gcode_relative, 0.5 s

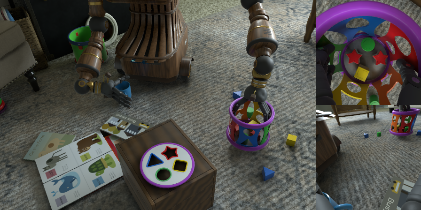R 360 -1 181, -36 90 -24, 93 37 0, 126, tips 0 -102 125, 23 103 129, 0 103 129, -23 103 129. L 442 562 172, 41 -11 -91, -27 -96 -1, 126, tips 0 67 146, 23 -71 145, 0 -83 142, -23 -76 144. Camera 1370 489 1070, -70 -25 -67, -27 96 -8

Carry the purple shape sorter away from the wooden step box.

T2 G91 G1 X-26.3 Y-85.9 Z8.7 A0.0 B-0.1 C-15.0 S125.7
